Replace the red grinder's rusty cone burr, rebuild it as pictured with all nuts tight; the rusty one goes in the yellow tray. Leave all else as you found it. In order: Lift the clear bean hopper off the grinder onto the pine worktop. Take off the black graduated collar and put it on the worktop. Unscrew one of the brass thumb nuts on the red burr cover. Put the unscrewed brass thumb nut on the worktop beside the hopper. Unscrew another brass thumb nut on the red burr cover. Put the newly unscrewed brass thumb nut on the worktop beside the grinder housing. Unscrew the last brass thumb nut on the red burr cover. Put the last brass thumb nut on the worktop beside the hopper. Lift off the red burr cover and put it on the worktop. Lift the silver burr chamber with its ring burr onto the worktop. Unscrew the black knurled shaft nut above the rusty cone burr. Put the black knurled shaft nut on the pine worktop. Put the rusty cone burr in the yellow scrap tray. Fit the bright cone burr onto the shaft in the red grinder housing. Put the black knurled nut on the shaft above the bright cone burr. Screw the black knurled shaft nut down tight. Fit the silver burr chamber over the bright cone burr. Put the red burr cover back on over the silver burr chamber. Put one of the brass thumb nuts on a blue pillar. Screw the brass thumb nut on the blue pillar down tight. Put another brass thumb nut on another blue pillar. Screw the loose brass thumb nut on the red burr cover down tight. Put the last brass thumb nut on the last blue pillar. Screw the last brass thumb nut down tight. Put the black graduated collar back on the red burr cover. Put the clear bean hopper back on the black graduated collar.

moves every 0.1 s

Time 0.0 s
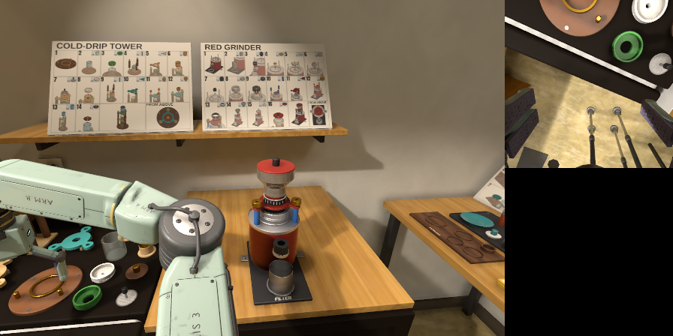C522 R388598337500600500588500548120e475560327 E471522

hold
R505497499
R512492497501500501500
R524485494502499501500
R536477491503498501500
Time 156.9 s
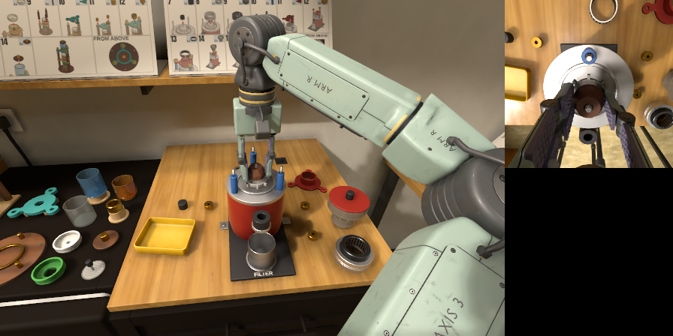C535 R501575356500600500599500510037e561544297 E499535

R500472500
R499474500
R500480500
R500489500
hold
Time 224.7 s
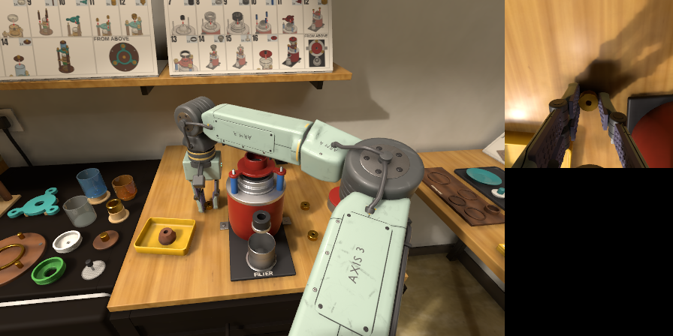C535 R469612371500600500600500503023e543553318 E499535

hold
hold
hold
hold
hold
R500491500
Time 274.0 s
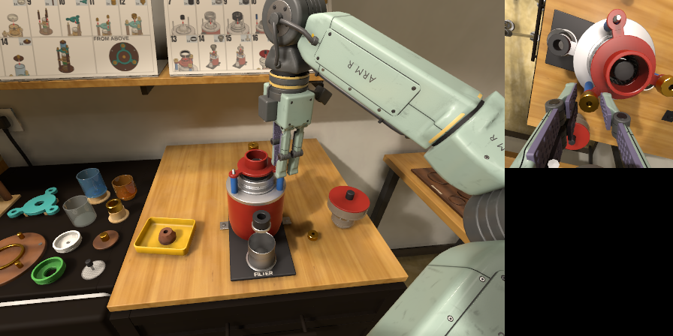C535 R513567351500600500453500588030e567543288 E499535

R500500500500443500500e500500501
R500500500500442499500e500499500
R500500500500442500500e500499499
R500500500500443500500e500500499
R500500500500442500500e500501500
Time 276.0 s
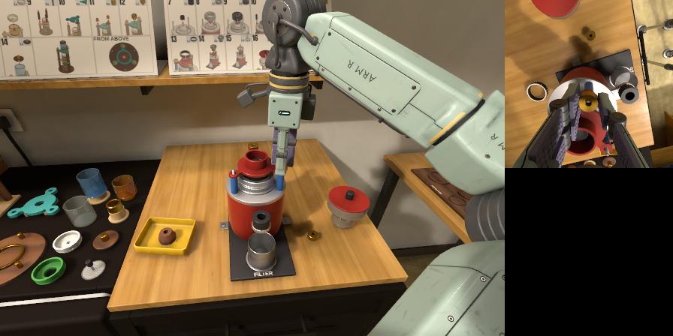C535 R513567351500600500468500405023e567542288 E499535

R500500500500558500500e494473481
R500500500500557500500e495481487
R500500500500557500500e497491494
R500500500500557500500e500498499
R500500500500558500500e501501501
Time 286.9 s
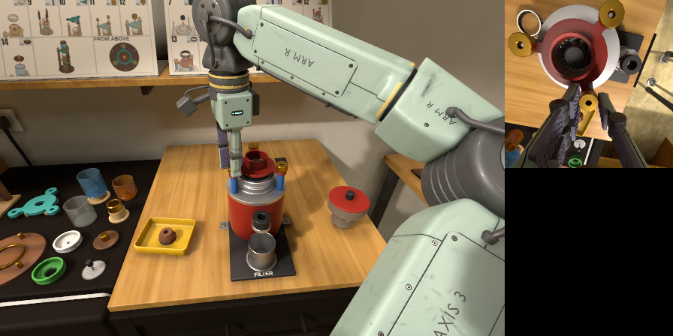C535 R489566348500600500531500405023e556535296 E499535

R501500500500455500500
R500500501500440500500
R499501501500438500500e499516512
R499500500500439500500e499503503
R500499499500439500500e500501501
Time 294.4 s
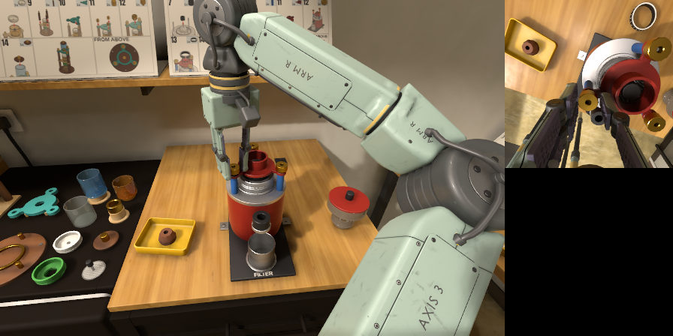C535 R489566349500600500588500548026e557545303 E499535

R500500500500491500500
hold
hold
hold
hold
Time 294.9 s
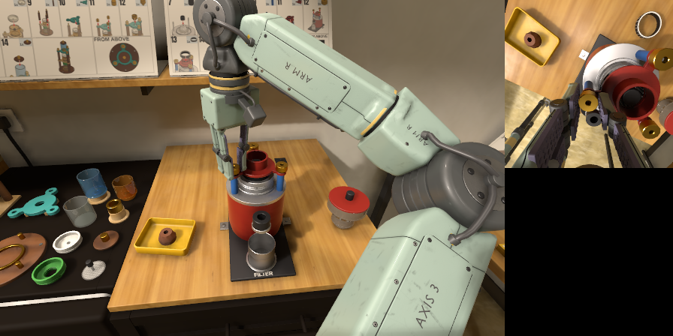C535 R489566349500600500583500555023e557546304 E499535

R500500500500525500500
R500500500500550500500
R500500500500560500500e500472479
R500500500500562500500
R500500500500562500500e498481486
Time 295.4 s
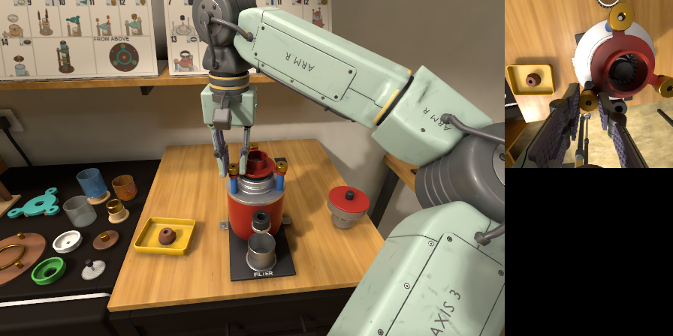C535 R489566349500600500600500490023e557536297 E499535

R500500500500562500500e499494496
R500500500500562500500e499497498
R500500500500557500500e499499500
R501500501500541500500
R501500501500518500510e500505504
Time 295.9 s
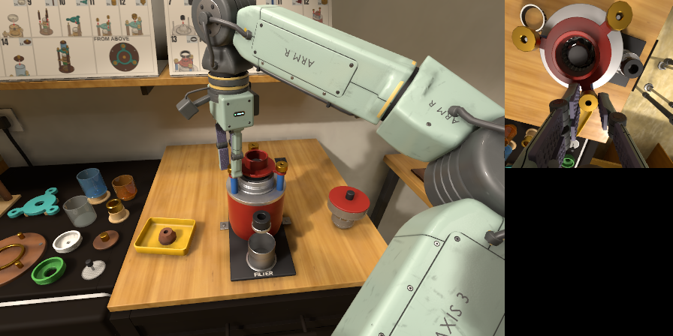C535 R489566348500600500535500406023e556534295 E499535

R501500500500485500507
R500500500499456500500
R500500500500442500500e500524519
R500500500500439500500e500513510
R500501500500439499500e499502503
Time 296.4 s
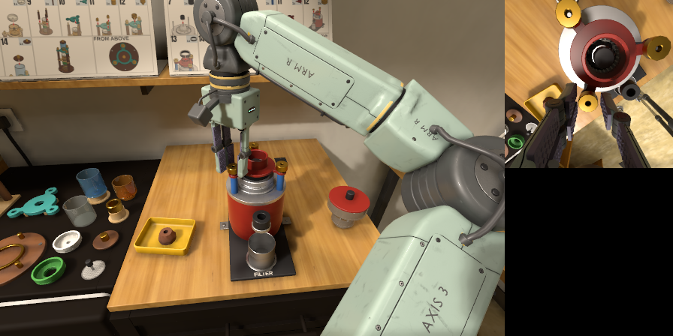C535 R490566348499600500587500451030e557543301 E499535

R499500500500438499500e499500501
R499500500500439500500e499501501
R500500500500442500484
R501500500500459500500e499510508
R500500500500481500500e500499500
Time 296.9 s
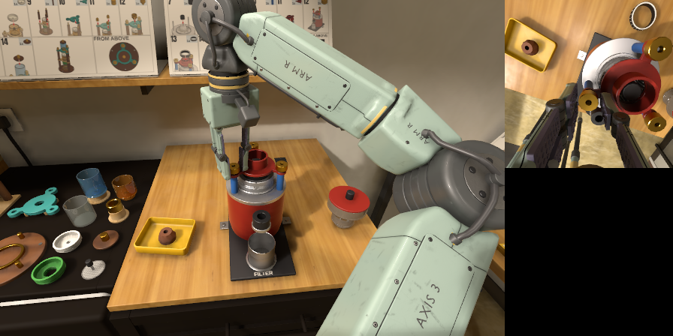C535 R489566348500600500588500548026e557546304 E499535

R500500500500515500500
R500500500500545500500e501477483
R500500500500558500500
R500500500500562500500
R501500500500563500500e498484488
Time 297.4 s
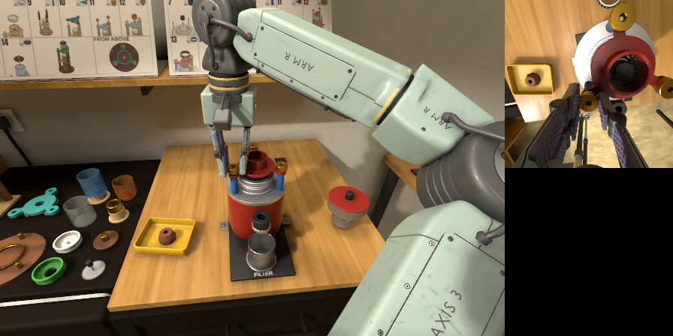C535 R489566349500600500598500480023e557535296 E499535

R501500500500563500500e499495496
R500500500500561500500e500499499
R500500500500558500500e500502502
R500500500500542500500e500502502
R501500500500519500510
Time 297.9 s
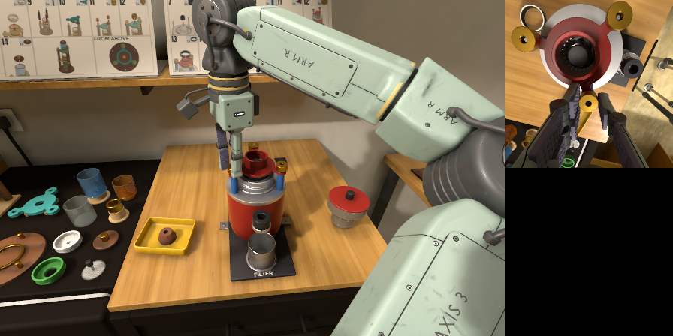C535 R489566348500600500535500406023e556534295 E499535

R501500500500484500507
R500500500500456500500
R499500501500442500500
R500500500500439500500e499517513
R500500500500439500500e499508506
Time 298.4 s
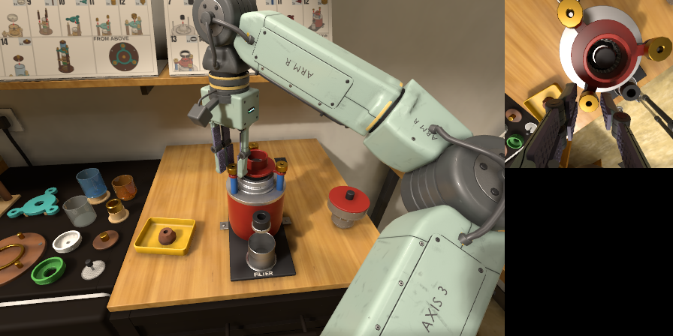C535 R489566348500600500588500452030e557543301 E499535

R500500500500440500500e499501502
R500500500500438499500e499498500
R500500500500443499484e499501502
R500500500500458500500
R500500500500481500500
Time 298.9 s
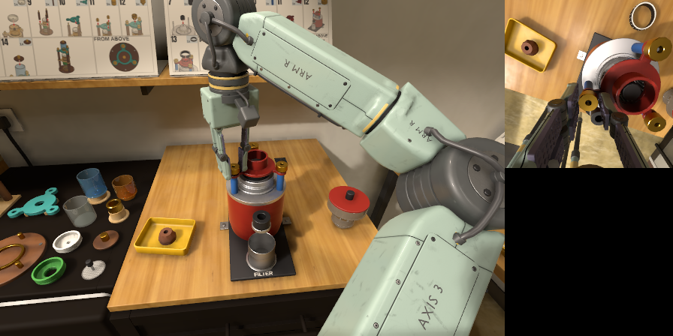C535 R489566349500600500590500544026e557545303 E499535

R500501500500515500500
R500501500500545500500
R500501500500559500500e501474480
R500501500500562500500
R500501500500562500500e498480485
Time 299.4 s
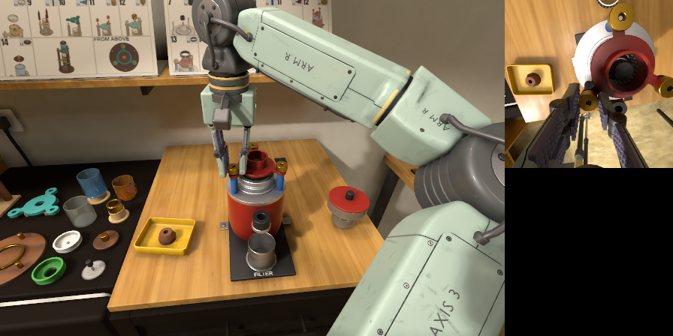C535 R489566349500600500598500479023e557536297 E499535

R500501500500562500500e499494495
R500501500500561500500e500498498
R501501500500559500500e500500500
R501501501500541500500
R501501501500519500510e501505504
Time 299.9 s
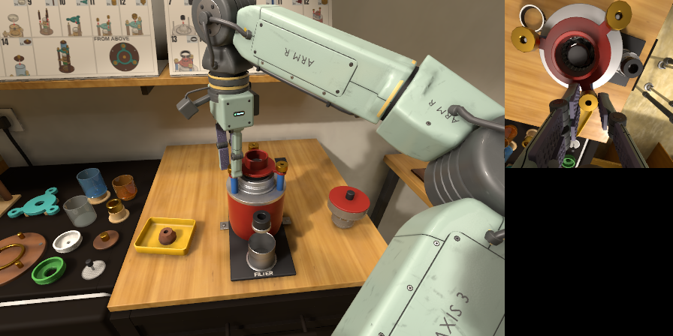C535 R489566348500600500539500408023e556533295 E499535

R501501500500484500507
R501501500500455500500
R500500500500441500500
R499500500500439500500e499514511
R500500500500439500500e499501501
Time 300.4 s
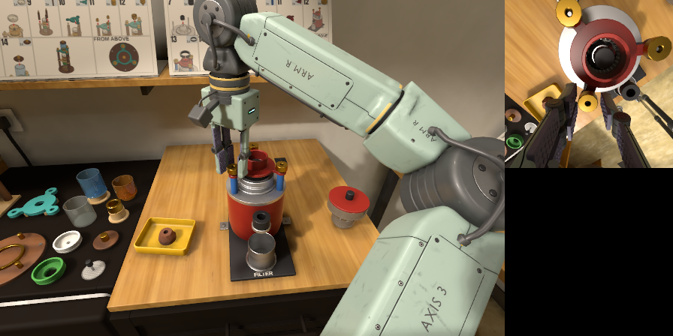C535 R489567348500600500588500452030e557543302 E499535

R500499500500439500500e499498500
R500500500500439500500e499501502
R500500501500443500484
R500500500500458500500e498510508
R500500500500478500500e500500500
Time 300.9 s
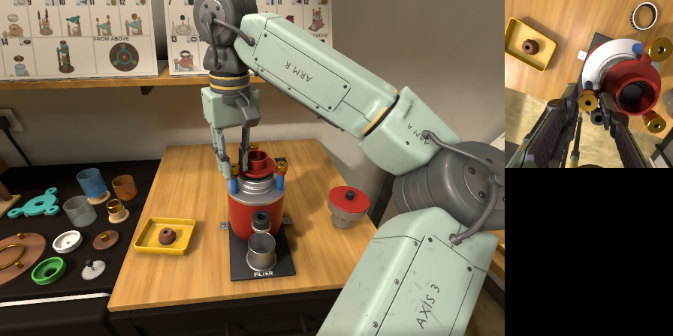C535 R489566348499600499587501548024e557546304 E499535

R500500500501491499500
hold
R500500500500500500500
hold
R500500500500505500500
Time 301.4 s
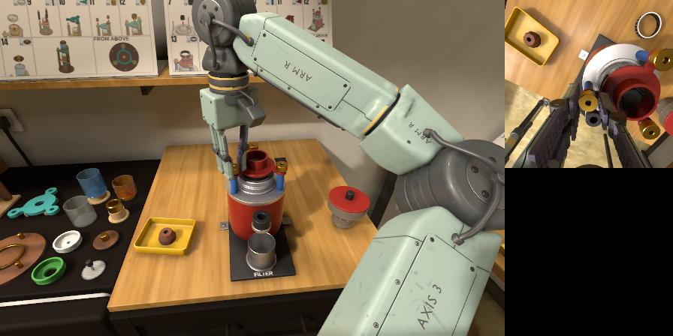C535 R489566349500600500583500555023e557545303 E499535

R500500500500525500500
R500500500500547500500e501479484
R500500500500560500500
R500500500500561500500
R500500500500560500500e499486489
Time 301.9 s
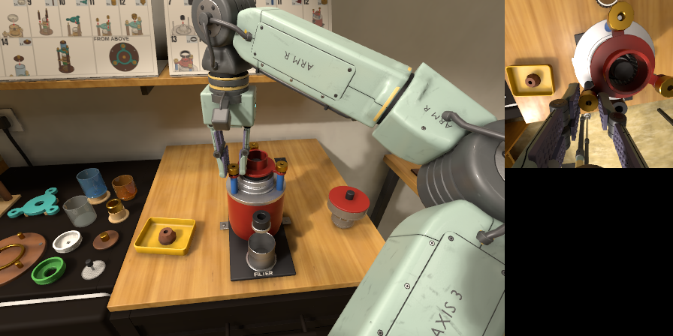C535 R489566349500600500599500489023e556535296 E499535

R500500500500561500500e500497497
R500500500500562500500e500499499
R501500500500558500500e500498498
R501500500500542500500e501502501
R501500500500519500510e502510507
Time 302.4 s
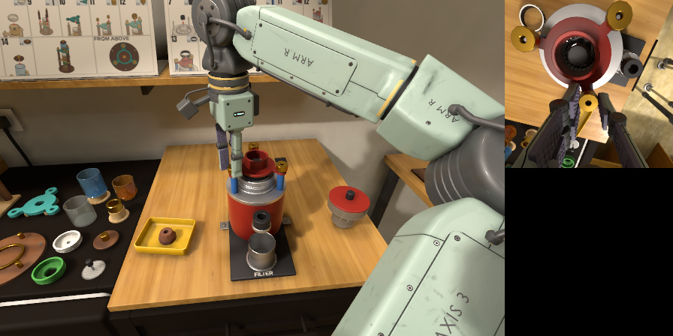C535 R489566348500600500539500408023e556534295 E499535

R501500500500485500507
R500500500500456500500
R500500500500441500500e500520515
R499501500500438500500e500512509
R500500500500438500500e500503503
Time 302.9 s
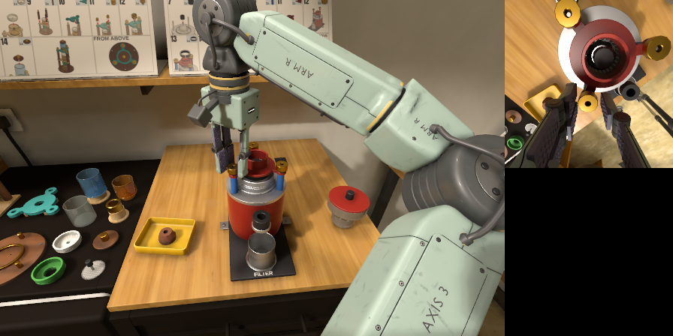C535 R490566348500600500587500451030e557543301 E499535

R500500500500438500500e499498500
R500500500500438500500e499503502
R500500500500441500484e499507505
R500500501500458500500
hold
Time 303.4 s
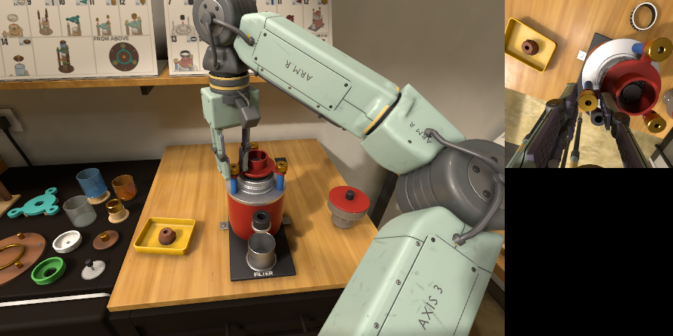C535 R489566349500600500588500548026e557545303 E499535

R500500500500516500500e501490493
R500500500500545500500
R500500500500559500500
R500500500500561500500
R500500500500561499500e498483487
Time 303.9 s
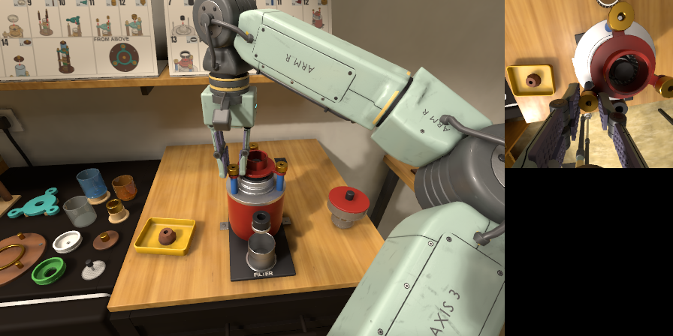C535 R489567349500600500598500478023e557536297 E499535

R500500500500561500500e499493494
R500500500500561500500e499495496
R500500500500559500500e499497499
R500500500500542500500
R500500500500518500510e501505504
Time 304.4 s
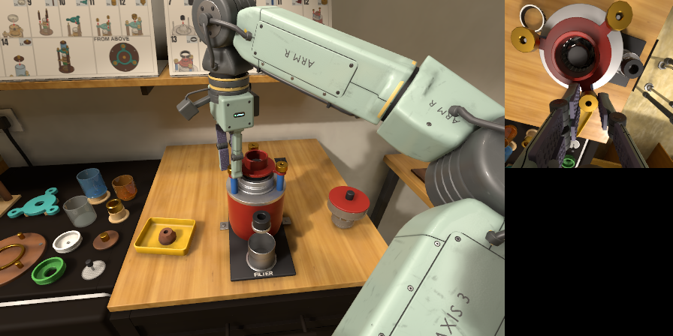C535 R489567348500600500535500406023e556533294 E499535

R500500500500485500507
R500500500500456500500
R500500500500441500500
R500501500500439500500e499515512
R500501500500438499500e499504504
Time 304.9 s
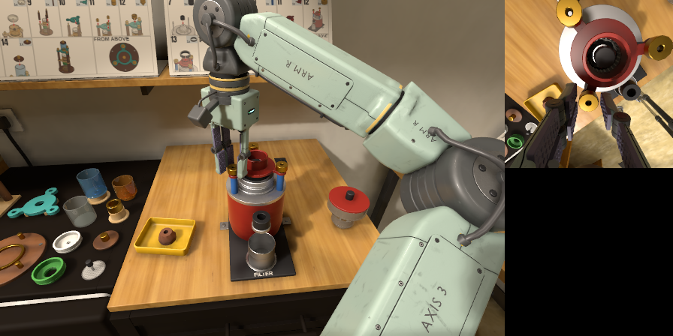C535 R489567348499600500588501452030e557544302 E499535

R500500500500439499500e499501502
R500499500500438500500e499500501
R500500500500442500484e499506504
R500500500500458500500
hold
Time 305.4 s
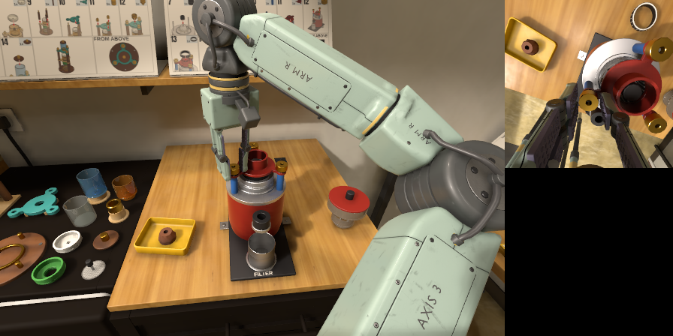C535 R489566348500600500587500549025e557546304 E499535

R500500501500516500500
R500500500500545500500e501479485
R500500500500558500500
R500500500500562500500
R500500501500561500500e498478484
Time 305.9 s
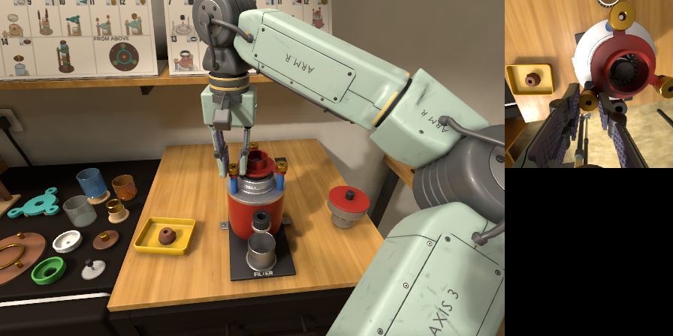C535 R489566348500600500598500480023e557537297 E499535

R500500501500562500500e498488492
R500500501500562500500e499496497
R501500501500559500500e500502502
R501500501500542500500
R501500501500518500510e500501501
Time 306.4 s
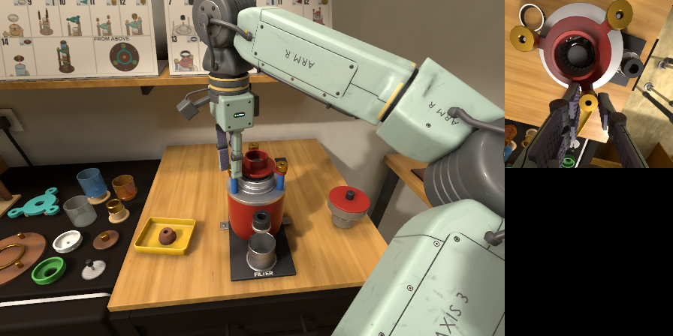C535 R489567348500600500535500406023e557534295 E499535

R501500501500484500507
R501500501500455500500
R500500500500441500500
R500500499500439499500e499516513
R500501500500439499500e499506506
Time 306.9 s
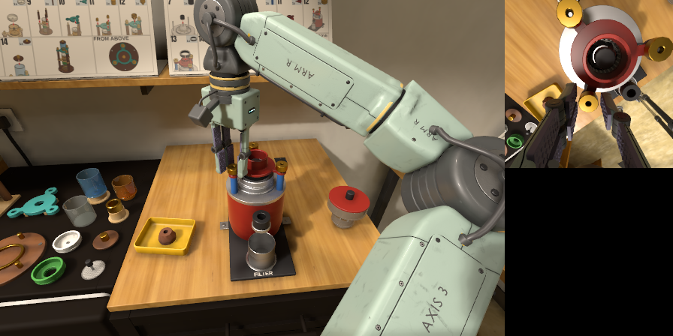C535 R489566349499600500582501443030e557543302 E499535

R500500500500439500500e499501502
R499500500500438500500e500499499
R500500500500442500484e499502502
R500500500500459500500
R500500500500477500500
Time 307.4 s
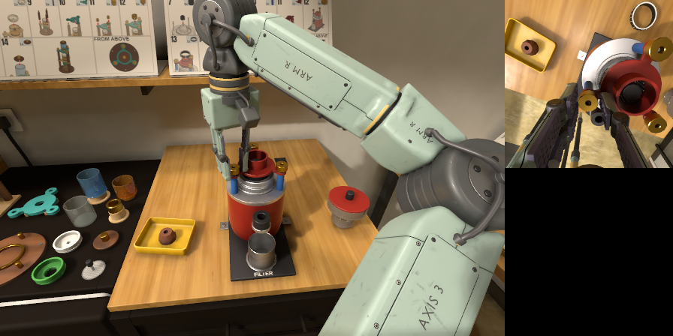C535 R489567349500600500588500548025e557545303 E499535

R500500500500491500500
hold
hold
hold
hold
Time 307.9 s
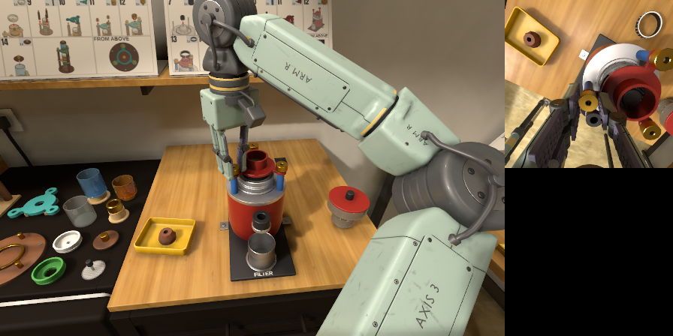C535 R489567349500600500583500555023e557546304 E499535

R500500500500525500500
R500500500500550500500e501477483
R500500500500561500500
R500500500500561500500
R500500500500561500500e498482487
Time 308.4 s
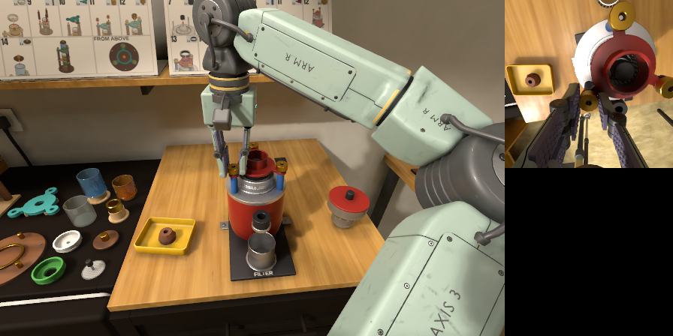C535 R489566348500600500598500479023e557536297 E499535

R500500500500562500500e499493495
R501500500500561500500e500497498
R501501500500559500500e500499500
R501501500500542500500
R501501501500524500500e500503502
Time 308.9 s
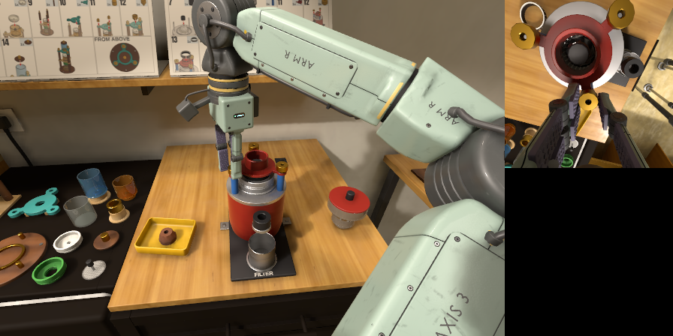C535 R489567348500600500540500408023e557534295 E499535

R502500501500510500500
hold
hold
R501500500500501499510
R501500500500501499509
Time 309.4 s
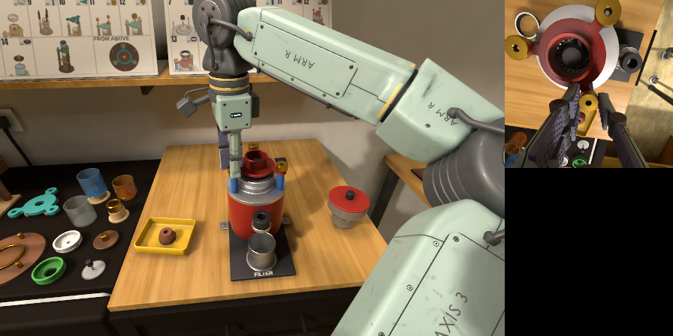C535 R489567348500600500528500404023e557534295 E499535

hold
hold
hold
hold
R500492500
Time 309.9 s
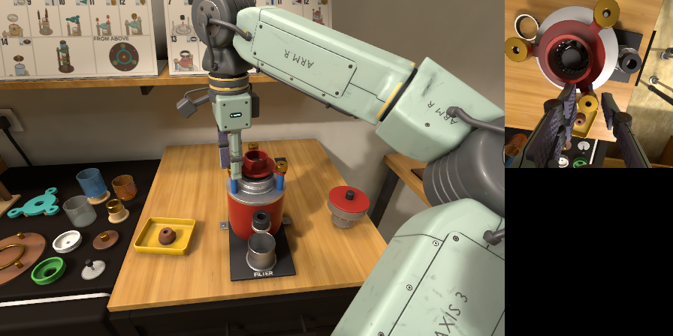C535 R489567348500600500527500404032e556534295 E499535

R500483501
R501480505
R504483511500499500540
R510491525500499500540
R514497539500499500540
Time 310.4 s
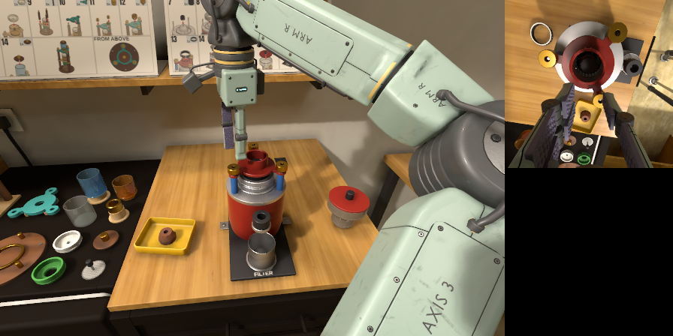C535 R492558356500600500528500404039e553532297 E499535

R517501547500498500540
R518503550500498500540
R518507549501498500533
R518514550501497500500
R516525545
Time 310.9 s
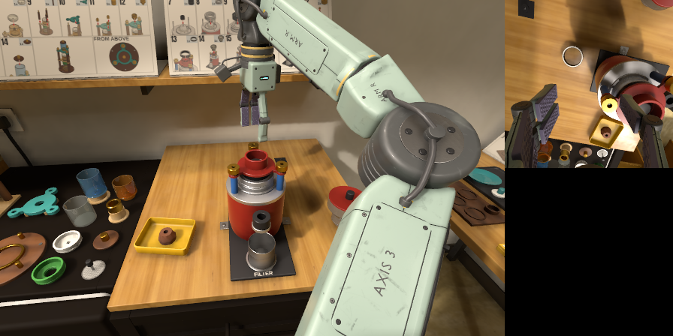C535 R502562382499600499532499405082e544537309 E499535

R514535538501498499500
R510544528501497499500
R507550519501497500500
R504555510501498500500
R502555504501498500500
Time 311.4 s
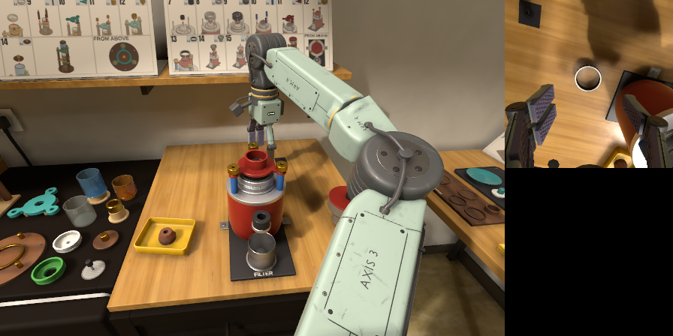C535 R506585392500600499535499406084e545549315 E499535

R500552501501498500500
R500548500
R500538500500499500500
R500526500500499500500
R499512499
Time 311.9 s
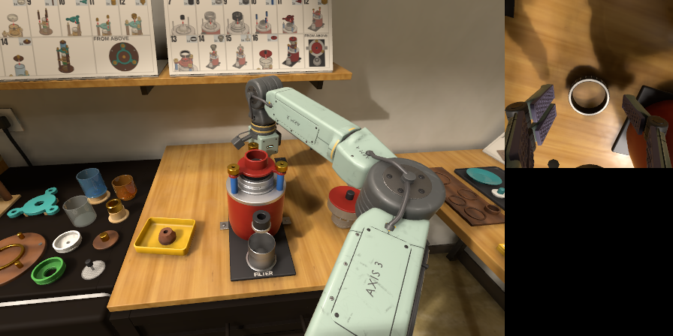C535 R506607393500600500538500407084e550560315 E499535

R500504499
hold
hold
R500505501500500500484
R500510501
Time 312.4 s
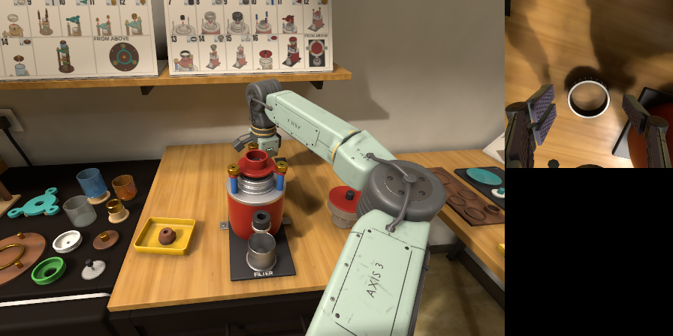C535 R506608393500600500538500407084e551561315 E499535

R500513500
R500512500
R499507500
R499502500
hold
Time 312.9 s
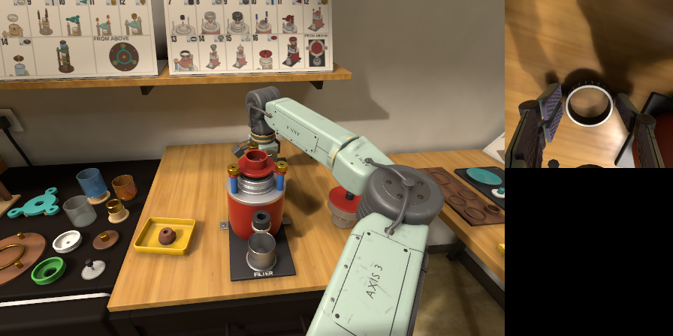C535 R506613393500600500538500407068e551563316 E499535

R500500500500500500486
hold
hold
hold
hold
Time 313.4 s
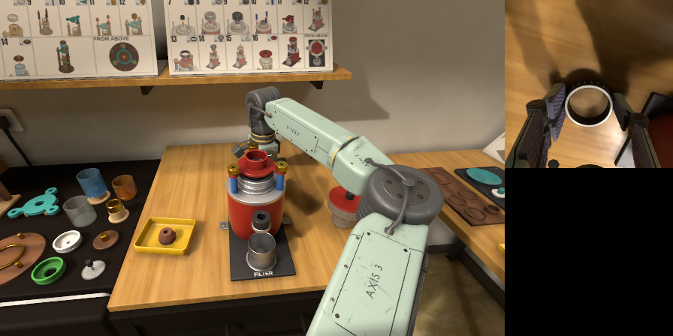C535 R506613393500600500538500407058e551563316 E499535

hold
R500500500500500500494
hold
hold
hold
hold
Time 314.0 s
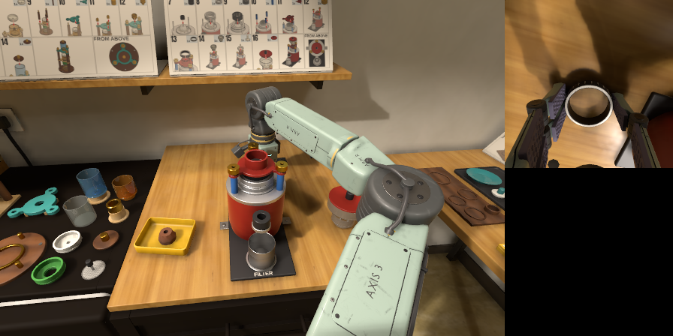C535 R506613393500600500538500407058e551563316 E499535

R500490500500498500500
R500478500500496500500
R500462500500490500500
R500452500500484500500
R500445500500480500500
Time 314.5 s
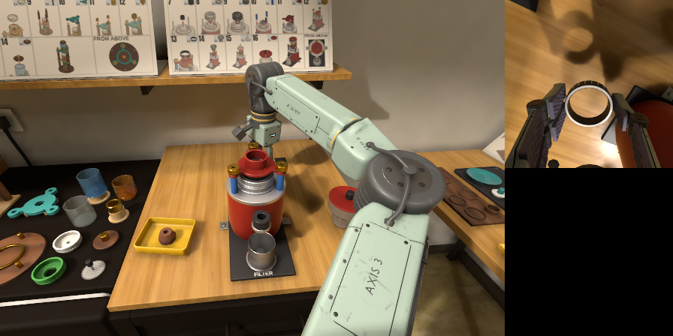C535 R506596393500600500553500415058e549556315 E499535

R501443499500479500500
R500443498500479500500
R499443496500478499500
R498447486500475499500
R496454474500472500500
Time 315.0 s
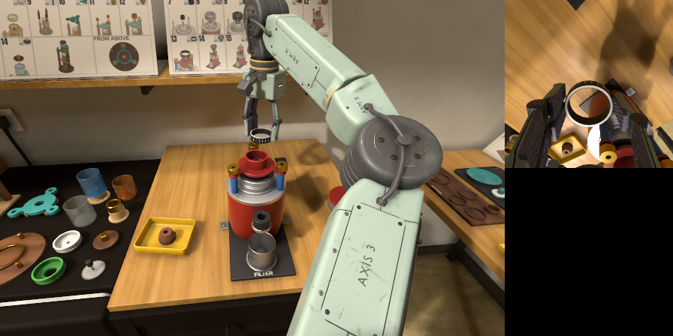C535 R505567389500600500584500445058e541543315 E499535

R495468460500472500500
R494481450500473500500
R493493447499475500500
R493499449498478500500
R495503460498483500500e520502483
